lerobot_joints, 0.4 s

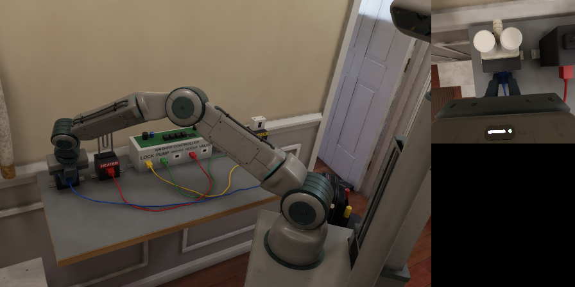R joints 12 59 22 62 -43 54 70, 776 -74 48, 23 -27 -93, -75 -66 0, 19. Torso joints 520. Base. Camera 185 769 779, 14 -85 -50, -97 -21 10
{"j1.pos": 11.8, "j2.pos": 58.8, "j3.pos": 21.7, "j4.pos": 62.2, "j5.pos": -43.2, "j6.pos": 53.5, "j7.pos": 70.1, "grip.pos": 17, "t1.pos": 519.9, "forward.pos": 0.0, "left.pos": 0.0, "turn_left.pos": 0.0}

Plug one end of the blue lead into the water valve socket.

{"j1.pos": 11.6, "j2.pos": 58.4, "j3.pos": 21.5, "j4.pos": 63.0, "j5.pos": -43.4, "j6.pos": 52.9, "j7.pos": 70.7, "grip.pos": 34, "t1.pos": 520.0, "forward.pos": 0.2, "left.pos": 0.0, "turn_left.pos": -0.1}
